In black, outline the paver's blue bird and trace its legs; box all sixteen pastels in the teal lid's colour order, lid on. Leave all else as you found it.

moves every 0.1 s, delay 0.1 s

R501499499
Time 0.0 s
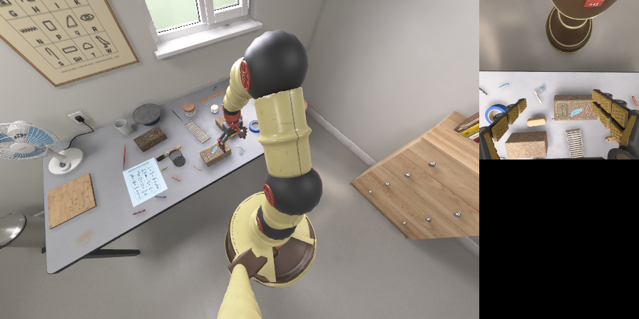C560 R493689382500600500419501441132e516541316 E464560

E510498
R500498499 E536492
E569484
E597478
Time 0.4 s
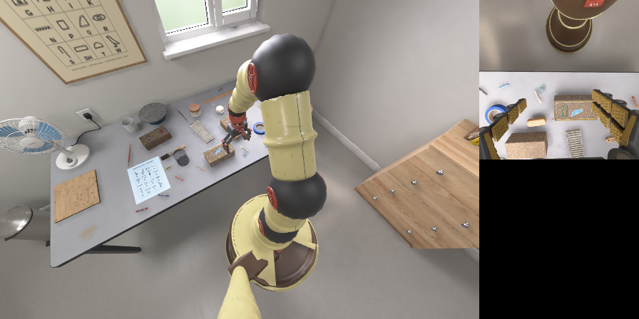C560 R503689382500600500415500447132e522542314 E468559

E608476
E598478
E568485
hold
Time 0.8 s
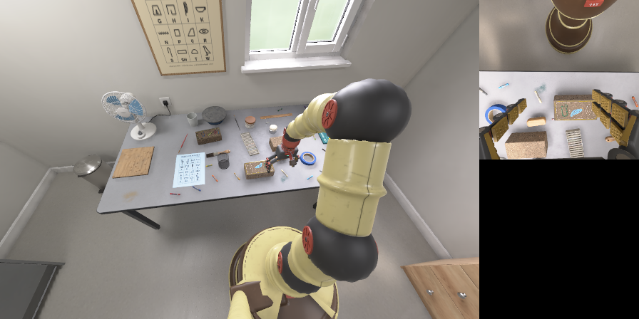C554 R563691366501600500401501486132e553543297 E492554

hold
hold
hold
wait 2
R506494502
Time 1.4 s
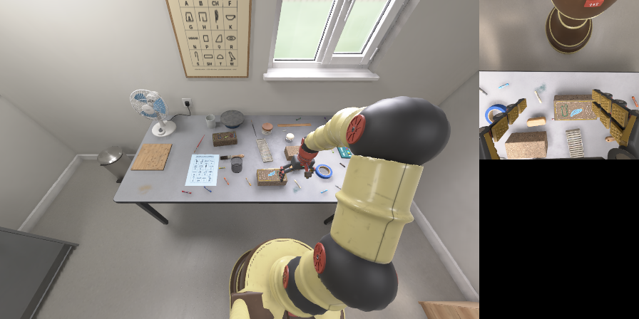C553 R574691360501600500400501495132e558544292 E497553

R514492506500500500460
R529502514500497500460
R543517521500494500460
R553529527500490500500
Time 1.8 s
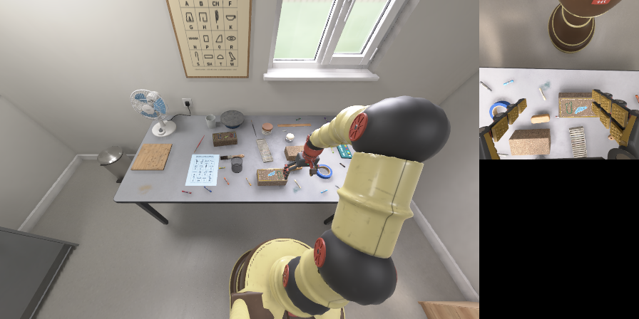C553 R583691365500600500400500492130e561545295 E497553

R557533529501488500460
R558534528501486499460
R558532527501485499460
R557532528501484499460
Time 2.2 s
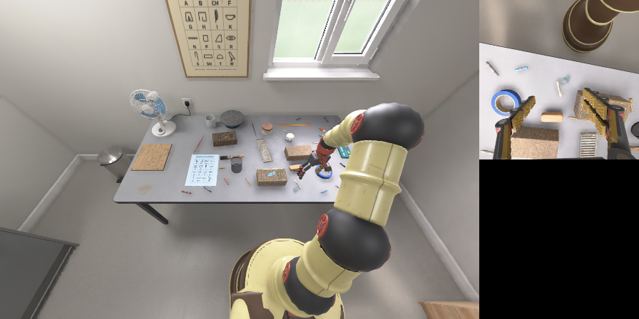C553 R608707378499600499404499472094e578562312 E497553

R557533529502483499460
R557534529502484498460
R556533528502485498460
R551529526501487498460
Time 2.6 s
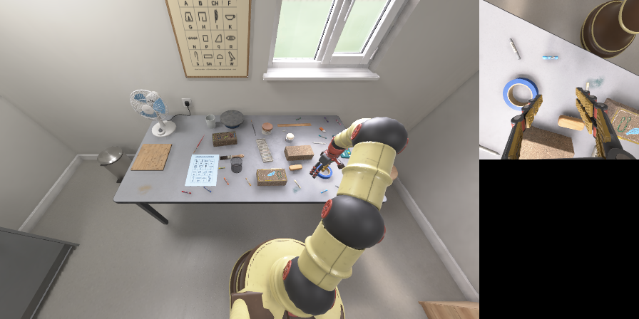C553 R629719389499600499412499453070e590576321 E497553

R544525523501490499464
R535520519502493499500
R528515514502495498500
R519509509501496498500
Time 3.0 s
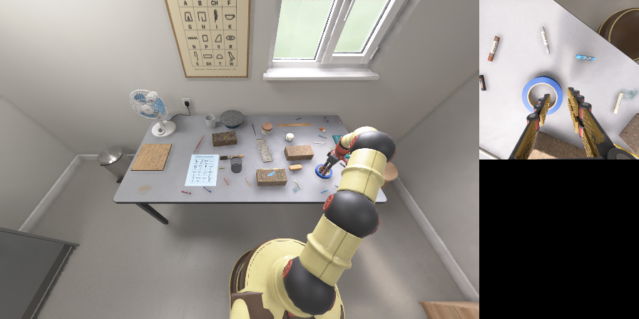C553 R647731398499600499419499441031e602597329 E497553

R511504505
R504501502
R501499500
hold
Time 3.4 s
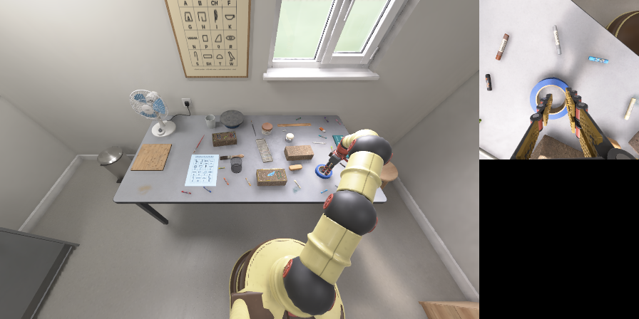C553 R651733400500600500420500440030e604600330 E497553

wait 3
R498497499
R498496498
hold
hold
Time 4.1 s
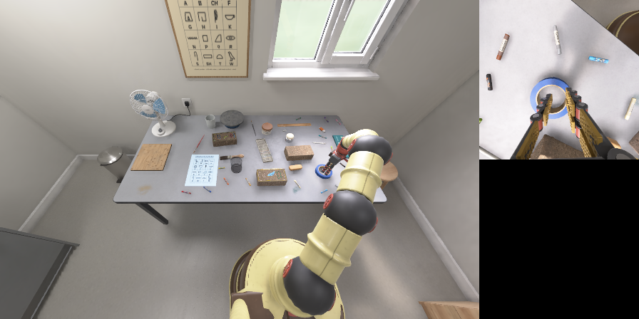C553 R650732400500600500420500440030e603600329 E497553

hold
B501499500
B505496499
B511490498
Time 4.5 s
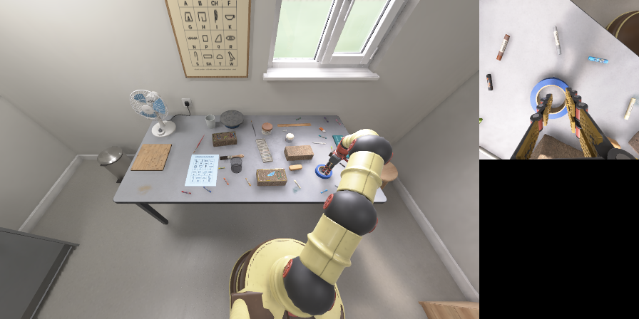C553 R650732400500600500420500440030e604599330 E497553

B518483497
B524478496
B529473495
B533470495
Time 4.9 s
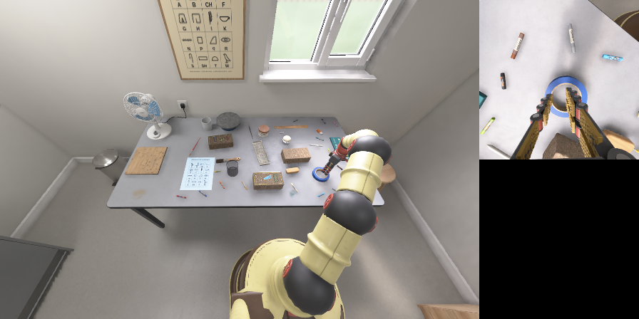C553 R651732400500600500420500440030e604600330 E497553

B535468494
B536467494
B536467494
B534468495
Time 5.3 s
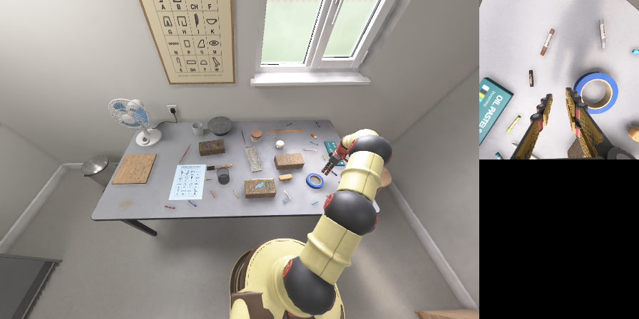C553 R650732400500600500420500440030e603600329 E497553

B531471495
B526476495
B521482496
B514487498
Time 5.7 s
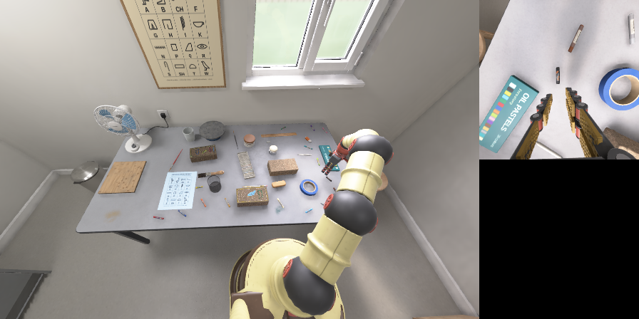C553 R649733399500600500420500440030e602599328 E497553

B507493499
hold
hold
hold
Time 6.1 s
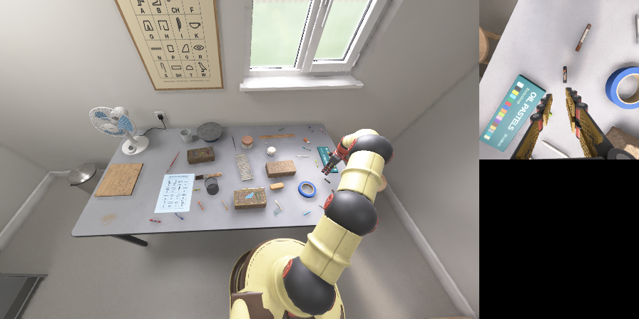C553 R650732399500600500420500440030e603599329 E497553

hold
R500499500
hold
hold
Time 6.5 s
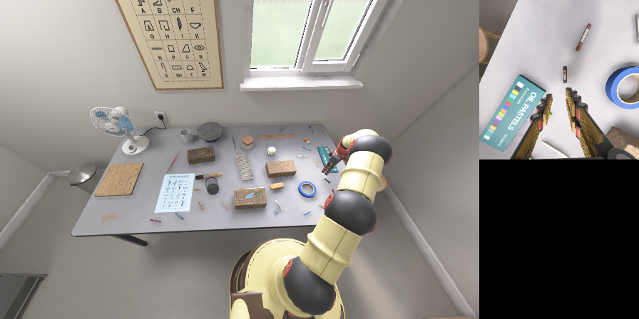C553 R650732400500600500420500440030e603599329 E497553

hold
hold
hold
R500501494
R501505489500501500500
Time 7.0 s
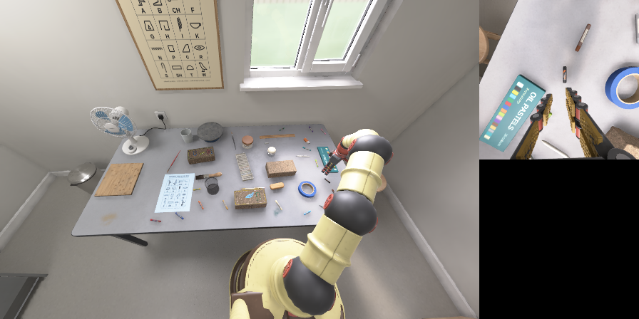C553 R650732400500600500420500440030e604599329 E497553

R502511480500503500500
R503515476500504500500
R502518480
R501518488
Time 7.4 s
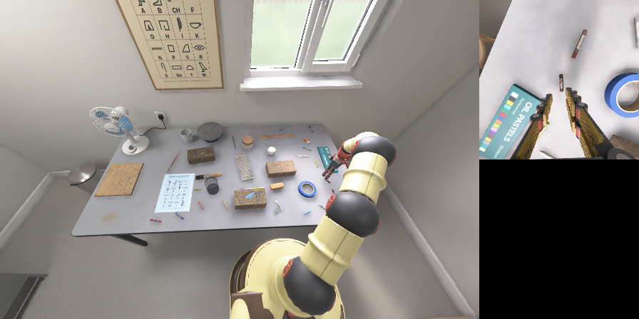C553 R651737393500600500418500442030e605599327 E497553

R499514495
R499508498
R499502500
hold
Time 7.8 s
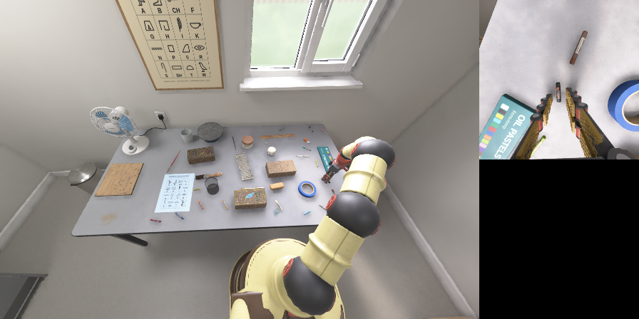C553 R652743390500600499418500443030e606602327 E497553

hold
hold
R499499499
R499501499
R499503499
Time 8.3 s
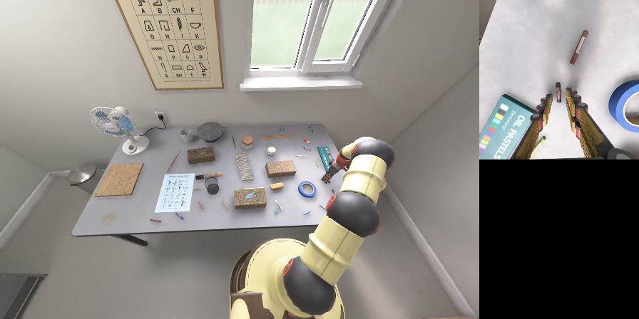C553 R652744390500600500418500443030e607603328 E497553

R499498499
hold
hold
hold
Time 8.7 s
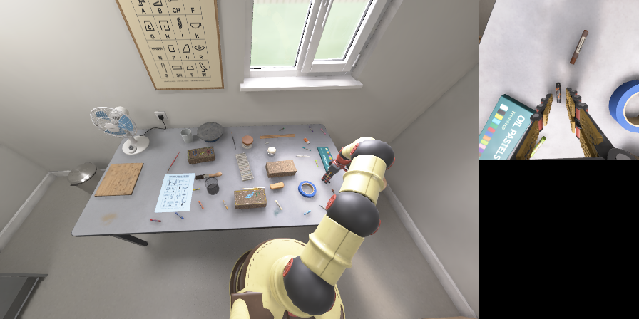C553 R652744391500600500418500443030e607603328 E497553

hold
hold
R499498499500500500485
hold
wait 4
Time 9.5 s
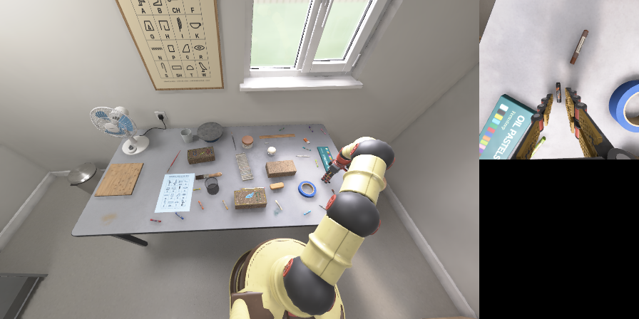C553 R652744390500600500418500443025e607603328 E497553

R500498499
hold
hold
R499498499
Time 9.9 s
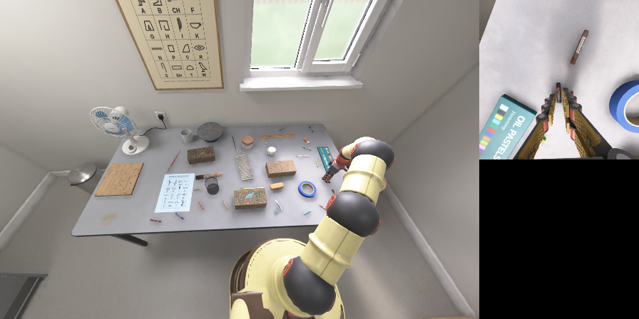C553 R652744390500600499418500443015e607603328 E497553

R499499499500501500485
hold
hold
hold
hold
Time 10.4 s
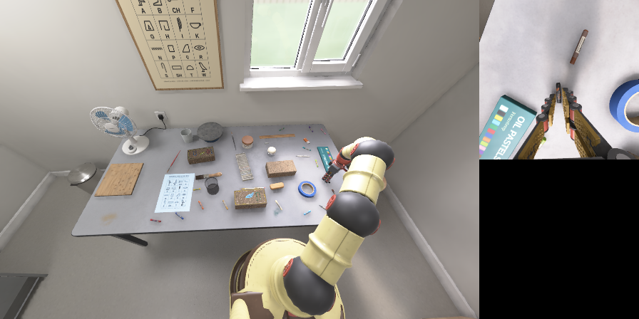C553 R652744390500600499417500444015e607603328 E497553

hold
hold
hold
hold
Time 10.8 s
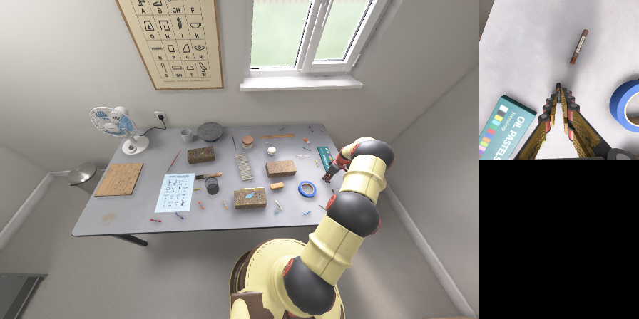C553 R652744390500600499417500444009e607603328 E497553

hold
R496491498
R491482496500499500500
R478470492500494500500
R462466487498488501500
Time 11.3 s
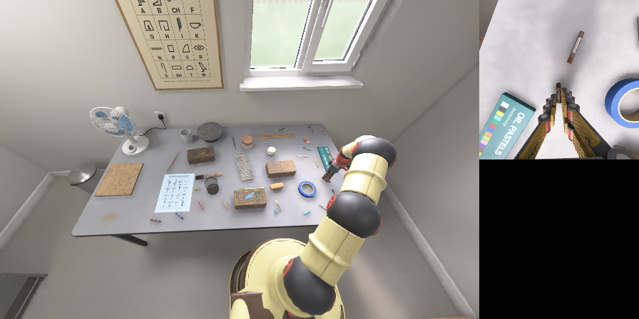C553 R648739389500600500419500441009e604597326 E497553

R447468483496482502500
R437474481494477504500
R433483479494473505500
R432488479494470506500
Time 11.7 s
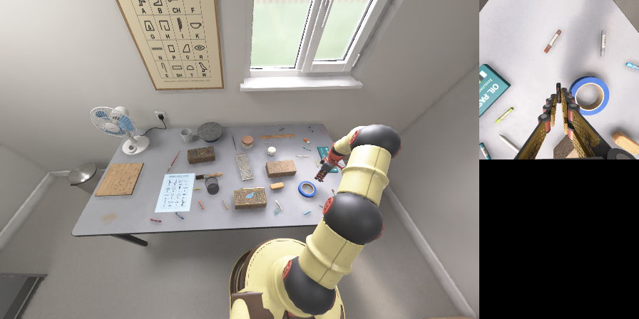C553 R625728382498600494441494420009e591582324 E497553

R430492478494468508500
R430492478494467509500
R431492478494466509500
R433492479495465510500
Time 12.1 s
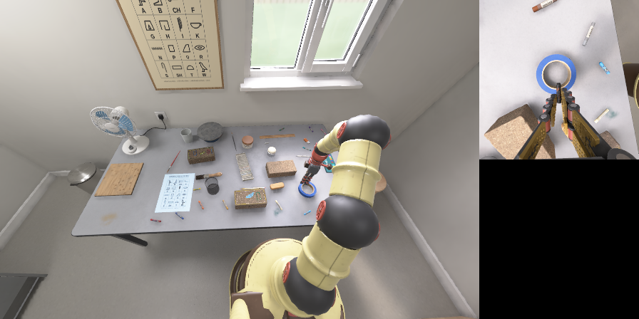C553 R597725373493598483484483403009e578575324 E497553

R434492479495465512500
R434493479495466513500
R434493479496467514500
R433493479497467514500
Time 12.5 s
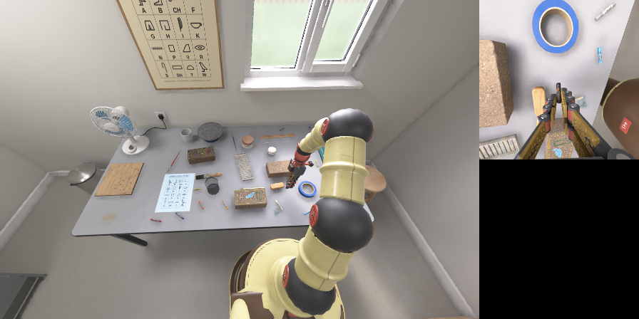C553 R574723366489596474528478407009e569572324 E497553

R431493478497467515500
R430494479498469515500
R430497478498471515500
R432498478498474515500
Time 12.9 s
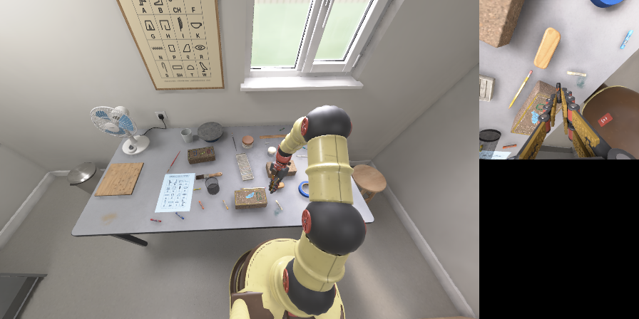C553 R546721358486592465570484430009e555569325 E497553

R438499480498479513500
R446499482499483511500
R457499485500488509500
R467499488500492507500
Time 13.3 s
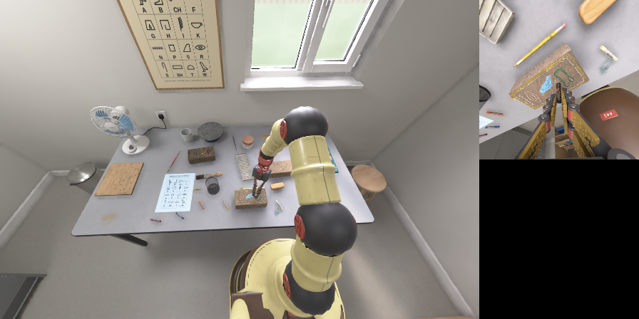C553 R522721350483589458589495454009e542570324 E497553

R478499492499495505500
R487499496499497503500
R494498498
hold
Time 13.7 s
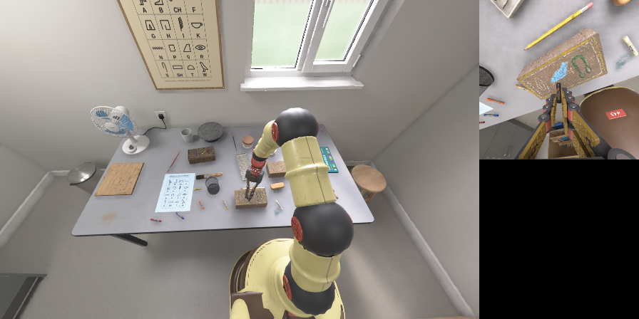C553 R514721348481588456592499460009e536571324 E497553

hold
R501499499
hold
hold
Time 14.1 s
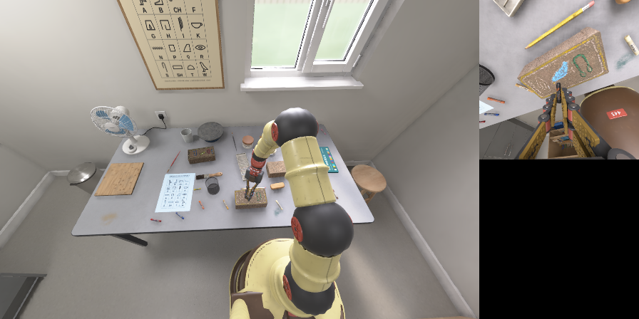C553 R514721347481588456592500460009e536571324 E497553

R502499500
hold
hold
hold
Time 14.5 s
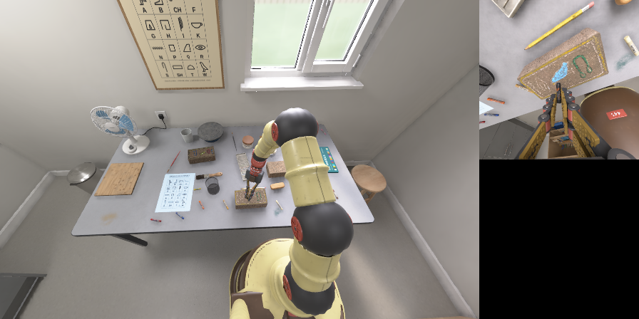C553 R514721348481588456592500460009e536571324 E497553

R506501500
R510503502
R515506503
R516507504
R513506503501500500500
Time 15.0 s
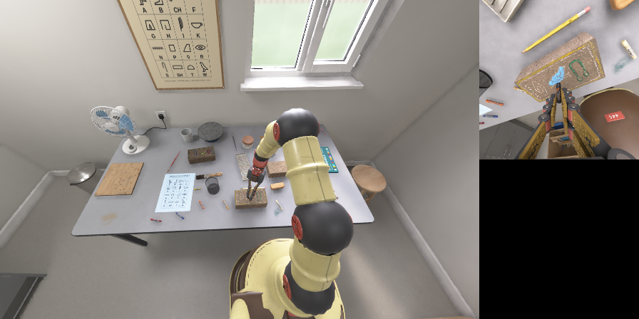C553 R517723349481588456592500460009e538572326 E497553

R508502502
R504500500
hold
hold
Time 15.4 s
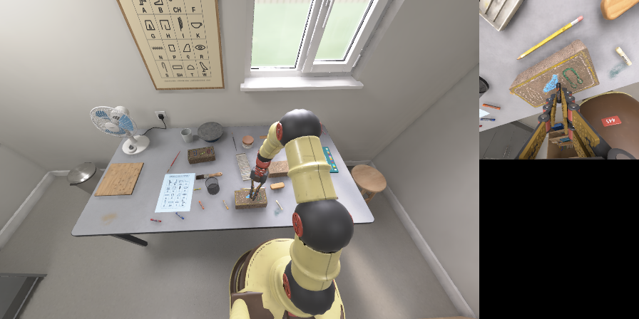C553 R521725350481588457592500460009e540573327 E497553

hold
R501499500
R501502499
R501504499
R501505499
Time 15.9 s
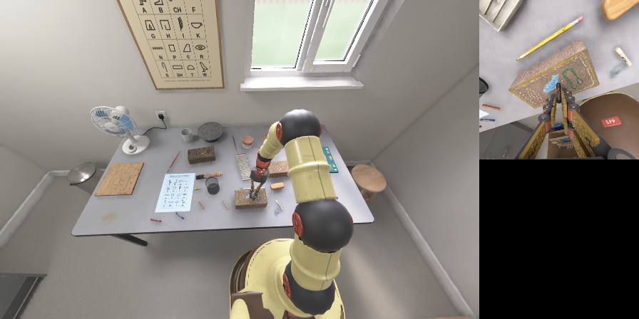C553 R521726350481588457592500460009e540574327 E497553

R501498499
hold
hold
R501499499
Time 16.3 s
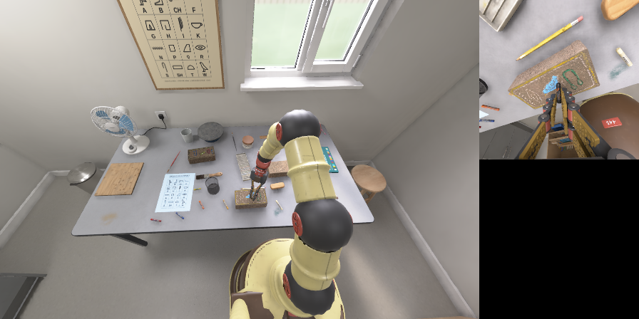C553 R521726350481588457592500460009e540574328 E497553

hold
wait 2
R500499498
R498499497499500500500
R498500496
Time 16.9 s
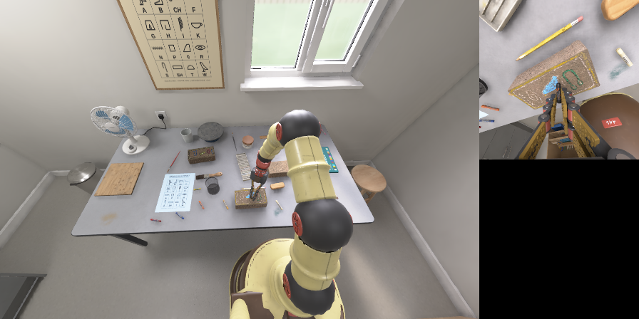C553 R521726349481588457592500460009e540574327 E497553

R498500495
R498500493
R497500492
R496500492
